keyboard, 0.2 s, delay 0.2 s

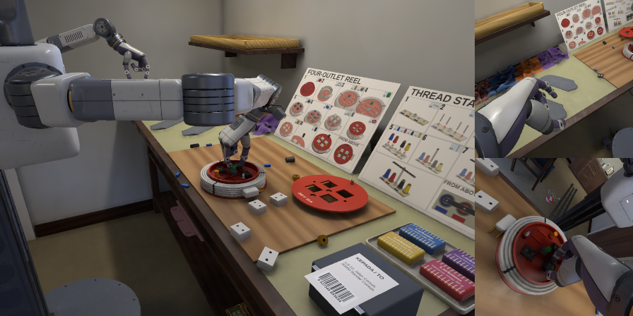R -3 374 837, 3 99 16, -89 10 -45, 9, tips 15 29 125, 16 62 125, 7 45 63, -10 42 56, -22 41 51. L -403 195 1304, 11 93 -36, -95 -2 -32, 27, tips 15 -14 124, 21 -77 125, 6 -34 76, -9 -32 67, -20 -34 61. Base. Camera 1225, 0 39 92, 100 0 0

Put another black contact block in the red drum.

R> d1 f1 i1 j3 x9 thumb 1 0 0 index 0 1 1 middle 0 0 -1 L> x1
